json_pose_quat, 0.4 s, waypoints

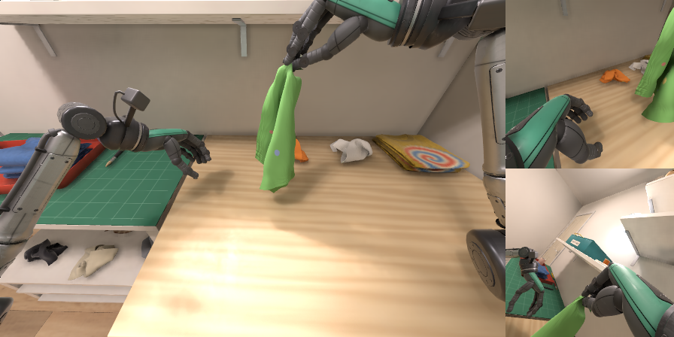R 572 -68 339, 34 65 -68, 30 61 73, 0, tips 14 39 125, 21 50 126, 2 48 126, -13 47 122, -28 49 109. L 574 134 112, -8 -53 -84, -98 20 -3, 51, tips 15 -14 124, 21 -80 125, 4 -80 125, -12 -81 121, -28 -82 110. Base. Head 0 20. Camera 233 0 370, 78 0 -62, 0 -100 0
{"right": {"position": [0.572, -0.068, 0.339], "rotation": [0.101, 0.212, 0.892, 0.386], "gripper": 0.000, "thumb": [0.014, 0.039, 0.125], "index": [0.021, 0.050, 0.126], "middle": [0.002, 0.048, 0.126], "ring": [-0.013, 0.047, 0.122], "little": [-0.028, 0.049, 0.109]}, "left": {"position": [0.574, 0.134, 0.112], "rotation": [0.208, 0.605, -0.745, 0.188], "gripper": 0.051, "thumb": [0.015, -0.014, 0.124], "index": [0.021, -0.080, 0.125], "middle": [0.004, -0.080, 0.125], "ring": [-0.012, -0.081, 0.121], "little": [-0.028, -0.082, 0.110]}, "base": [0.000, 0.000, 0.000], "head": [0.001, 0.350]}

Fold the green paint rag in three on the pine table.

{"right": {"position": [0.574, -0.068, 0.340], "rotation": [0.058, 0.114, 0.913, 0.388], "thumb": [0.019, 0.072, 0.108], "index": [0.018, 0.031, 0.117], "middle": [0.005, 0.038, 0.120], "little": [-0.028, 0.050, 0.109]}, "left": {"position": [0.575, 0.113, 0.131], "rotation": [0.288, 0.603, -0.697, 0.261], "gripper": 0.055, "thumb": [0.015, -0.012, 0.124], "index": [0.021, -0.081, 0.125], "middle": [0.004, -0.082, 0.125], "ring": [-0.012, -0.082, 0.121], "little": [-0.028, -0.084, 0.110]}, "head": [0.001, 0.352]}
